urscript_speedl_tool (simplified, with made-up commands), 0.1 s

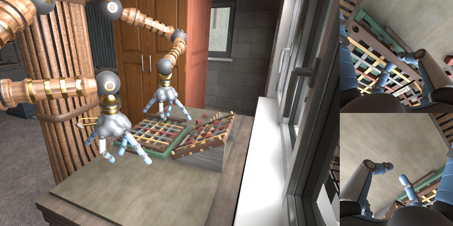R -209 443 657, -1 100 0, 44 0 90, 30, tips 0 -24 179, 146 0 157, 0 25 179, -146 0 158. L -24 452 1052, 0 100 0, 42 0 91, 17, tips 0 17 178, 139 0 163, 0 -19 178, -140 0 163. Base. Camera 531, 0 38 93, 100 1 0

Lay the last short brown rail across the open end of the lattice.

right: speedl(in_tool([0.000, 0.000, 0.000, 0.00, 0.00, 0.00]), a=5)
right: rq_move(216)
right: set_thumb([0.000, 0.000, 0.000])
right: set_index([0.000, 0.000, 0.000])
right: set_middle([0.000, 0.000, 0.000])
right: set_ring([0.000, 0.000, 0.000])
left: speedl(in_tool([-0.001, 0.000, 0.009, 0.06, -0.01, 0.04]), a=5)
left: rq_move(252)
left: set_thumb([0.000, 0.000, 0.000])
left: set_index([0.000, 0.000, 0.000])
left: set_middle([0.000, 0.000, 0.000])
left: set_ring([0.000, 0.000, 0.000])
set_base([0.000, 0.000, 0.00])
